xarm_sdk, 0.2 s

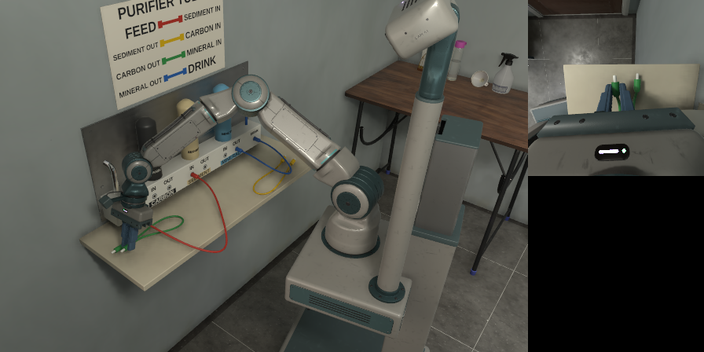R 604 297 45, 5 31 -95, 99 -17 0, 13. Base. Camera -137 1039 928, 34 -76 -55, -91 -42 1
arm.set_servo_cartesian([603.6, 297.0, 44.8, -179.8, -18.2, 80.4])
arm.set_gripper_position(101)
base.move(0.0, 0.0, 0.0)

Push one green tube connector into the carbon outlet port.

arm.set_servo_cartesian([595.5, 290.0, 98.7, -179.9, -17.4, 80.7])
arm.set_gripper_position(0)
base.move(0.1, 0.0, 0.0)
